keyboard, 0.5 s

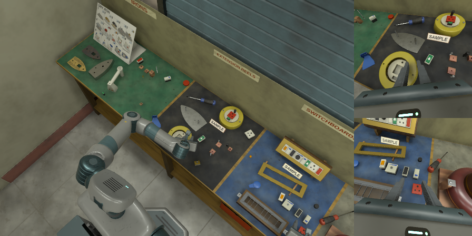R 537 1581 219, 38 76 52, 80 1 -60, 60. L -21 1575 724, 15 76 63, 96 2 -26, 27. Camera 1657, -5 88 48, 100 6 0

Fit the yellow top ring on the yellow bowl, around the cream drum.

R> d9 f21 s6 e1 L> x27
